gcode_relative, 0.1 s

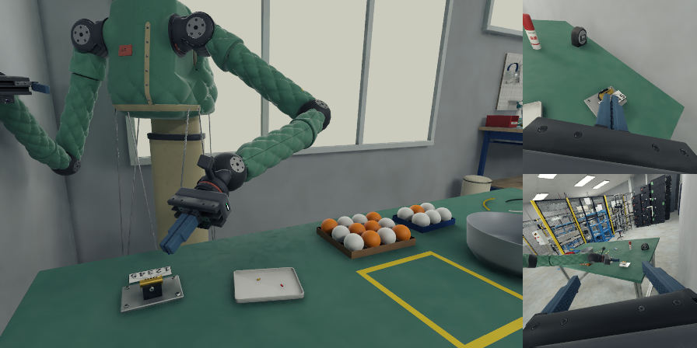R 596 -44 339, 35 93 -13, 93 -36 -5, 110. L 802 461 67, 88 -22 -43, -24 -97 0, 2. Camera 1213 699 295, -96 -18 -23, -19 98 0

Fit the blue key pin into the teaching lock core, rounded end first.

T1 G91 G1 X0.0 Y0.2 Z0.0
T2 G91 G1 X9.2 Y-2.1 Z-1.9 A-0.8 B-3.4 C-0.1 S3.7
